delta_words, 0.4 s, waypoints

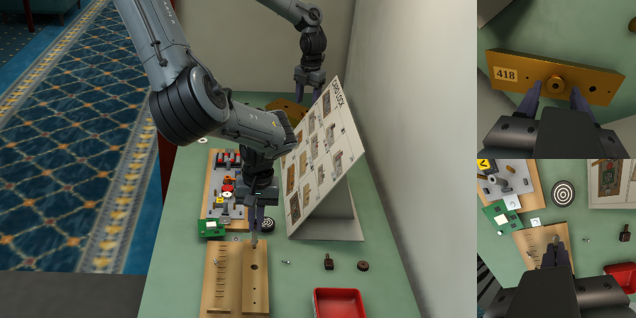R 55 760 899, 0 100 0, 100 0 -3, 7. L 249 756 1532, 1 100 0, -76 0 65, 55. Base. Camera 849, 1 54 84, 100 -2 0

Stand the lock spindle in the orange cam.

R left 39 up 41 away 148 close 7 L right 0 B500500500
